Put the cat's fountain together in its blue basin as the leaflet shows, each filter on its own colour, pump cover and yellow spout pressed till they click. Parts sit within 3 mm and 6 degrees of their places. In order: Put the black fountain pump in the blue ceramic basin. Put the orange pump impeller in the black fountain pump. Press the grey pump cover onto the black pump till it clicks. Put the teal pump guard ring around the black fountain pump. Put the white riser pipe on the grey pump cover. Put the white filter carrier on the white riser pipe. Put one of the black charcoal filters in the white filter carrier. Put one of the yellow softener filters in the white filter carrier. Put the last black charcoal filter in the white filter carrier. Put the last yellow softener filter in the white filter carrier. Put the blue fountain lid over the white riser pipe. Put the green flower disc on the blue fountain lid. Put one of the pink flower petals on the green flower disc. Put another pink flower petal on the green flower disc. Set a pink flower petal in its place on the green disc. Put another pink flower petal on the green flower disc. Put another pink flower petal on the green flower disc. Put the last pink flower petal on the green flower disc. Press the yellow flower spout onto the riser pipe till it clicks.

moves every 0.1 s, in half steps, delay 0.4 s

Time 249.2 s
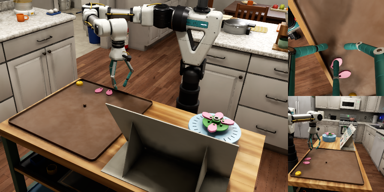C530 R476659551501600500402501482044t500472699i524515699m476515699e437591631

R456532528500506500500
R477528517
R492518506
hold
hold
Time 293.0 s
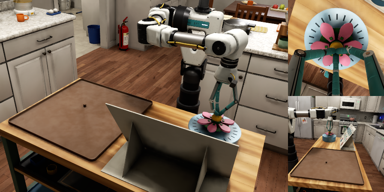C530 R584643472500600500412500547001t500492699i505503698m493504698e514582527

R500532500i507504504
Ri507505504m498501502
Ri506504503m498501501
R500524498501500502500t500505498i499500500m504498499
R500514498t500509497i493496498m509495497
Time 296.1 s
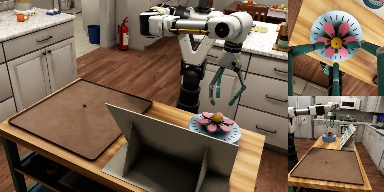C530 R584629472500600500412500547060t500464700i531518700m468518700e516574528

hold
hold
hold
hold
hold
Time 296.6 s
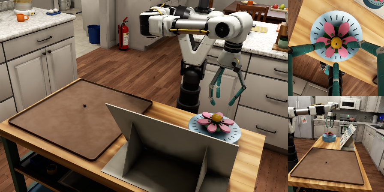C530 R584629472500600500412500547060t500464700i531518700m468518700e516574528

done
